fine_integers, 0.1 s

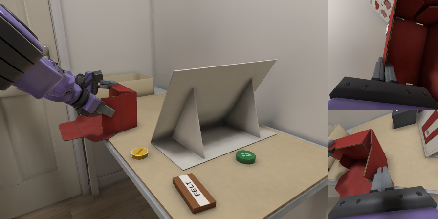R 419 -110 867, 73 33 -60, 25 -94 -21, 3. L 507 84 919, 91 -38 -16, -17 0 -99, 7. Base. Camera 220 -837 1112, 48 82 -31, 86 -51 -2
41881,-11017,86692,-25582,-2044,-12163,274,50716,8406,91926,-11494,16075,-14317,694,0,0,0

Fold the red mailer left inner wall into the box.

40195,-7953,85386,-25315,-4054,-14115,3974,50778,8465,91595,-11563,16073,-14215,41,-7,0,-1
